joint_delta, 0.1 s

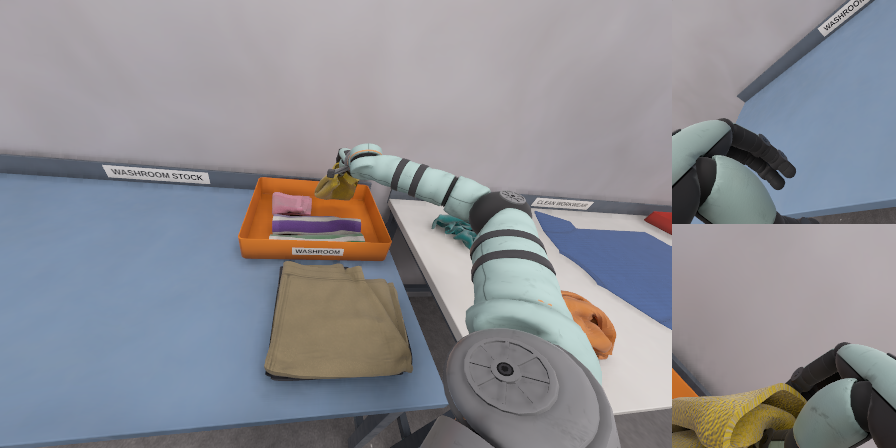R joints 65 88 -51 87 48 -56 85, 662 -530 1006, 45 -24 -86, 76 -41 51, 10, tips 12 25 105, 18 47 105, 3 48 105. L joints 83 115 -70 122 92 -49 54, 500 402 1013, 18 0 -98, -98 1 -18, 36, tips 13 -15 105, 17 -63 105, 3 -63 105. Torso joints 178. Base. Head -40 29. Camera 174 -59 1308, 56 -57 -61, -63 -76 14

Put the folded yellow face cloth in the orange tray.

R496483499455482523488496t501502500i500498499m500499500 L500500500500500500500501t500500501i500500500m500500500 E500500
